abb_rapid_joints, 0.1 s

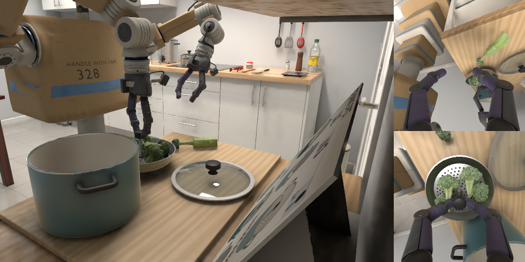R joints 136 7 -133 102 -46 36 -157, 395 -148 109, 0 0 -100, 93 -36 0, 21, tips 0 -19 145, 0 19 146. L joints 126 35 -114 110 -47 37 -19, 353 119 149, -14 -47 -87, 96 -29 0, 52, tips 0 35 146, 0 -34 147. Torso joints 455. Base. Camera 870 -644 341, -50 80 -32, 85 53 2
T_ROB_R: MoveAbsJ [136.1,7.4,-133.0,101.8,-46.3,36.1,-157.0], vmax, fine, tool0;
T_ROB_R: g_MoveTo 21.2;
T_ROB_R: Set_thumb [0.0,-18.7,145.1];
T_ROB_R: Set_index [0.0,19.0,146.1];
T_ROB_L: MoveAbsJ [125.5,34.8,-113.8,109.9,-46.8,37.5,-18.8], vmax, fine, tool0;
T_ROB_L: g_MoveTo 52.4;
T_ROB_L: Set_thumb [0.0,34.6,145.8];
T_ROB_L: Set_index [0.0,-34.4,146.5];
Set_torso [454.9];
Set_base [0.0,0.0,0.0];

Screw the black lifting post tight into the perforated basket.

T_ROB_R: MoveAbsJ [135.3,7.8,-132.2,101.8,-47.5,35.5,-151.4], vmax, fine, tool0;
T_ROB_R: g_MoveTo 6.3;
T_ROB_R: Set_thumb [0.0,-2.9,138.5];
T_ROB_R: Set_index [0.0,-5.3,135.4];
T_ROB_L: g_MoveTo 52.6;
T_ROB_L: Set_index [0.0,-34.8,146.5];
Set_base [0.0,0.2,0.0];
